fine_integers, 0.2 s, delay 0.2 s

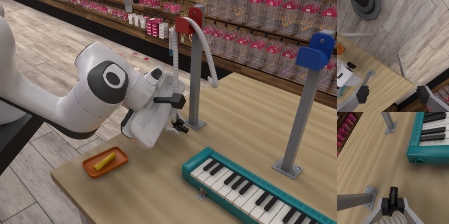R 686 169 876, 74 1 -67, -34 -85 -39, 14. L 532 424 1113, 0 0 -100, 0 100 0, 80. Camera 737 -425 1312, -10 83 -55, 99 12 -1
68574,16871,87563,-25798,7131,-11417,1368,53191,42426,111342,1,-31412,1,8000

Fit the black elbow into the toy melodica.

70417,12641,85261,-27386,8592,-13845,0,53206,42415,111341,0,-31415,0,8000
